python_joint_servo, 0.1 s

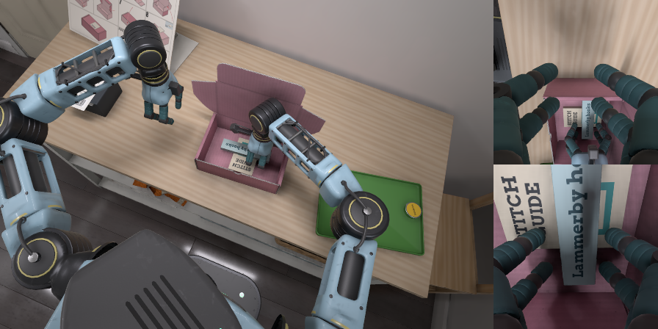R joints 87 8 -95 69 89 -84 57, 519 4 27, 0 0 -100, 100 7 0, 52, tips 19 -35 131, 19 34 131, -19 31 131, -19 -31 131. L joints 94 55 -76 101 96 -106 -129, 468 251 188, 0 -1 -100, 100 7 0, 31, tips 18 24 131, 19 -24 131, -19 -24 131, -19 24 131. Torso joints 612. Base. Camera 137 -57 862, 37 9 -92, 37 -93 6
right.servo_j([1.514, 0.139, -1.658, 1.198, 1.549, -1.464, 0.995])
right.gripper.move(0.052)
right.move_thumb(0.019, -0.035, 0.131)
right.move_index(0.019, 0.034, 0.131)
right.move_middle(-0.019, 0.031, 0.131)
right.move_ring(-0.019, -0.031, 0.131)
left.servo_j([1.649, 0.965, -1.331, 1.770, 1.682, -1.855, -2.245])
left.gripper.move(0.031)
left.move_thumb(0.018, 0.024, 0.131)
left.move_index(0.019, -0.024, 0.131)
left.move_middle(-0.019, -0.024, 0.131)
left.move_ring(-0.019, 0.024, 0.131)
torso.move(0.612)
base.move(0.000, 0.000, 0.000)

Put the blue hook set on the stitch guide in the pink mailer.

right.servo_j([1.551, 0.144, -1.631, 1.211, 1.570, -1.508, 0.999])
right.gripper.move(0.050)
right.move_thumb(0.019, -0.033, 0.131)
right.move_index(0.019, 0.030, 0.131)
right.move_middle(-0.019, 0.027, 0.130)
right.move_ring(-0.019, -0.027, 0.130)
left.servo_j([1.649, 0.965, -1.331, 1.771, 1.683, -1.855, -2.244])
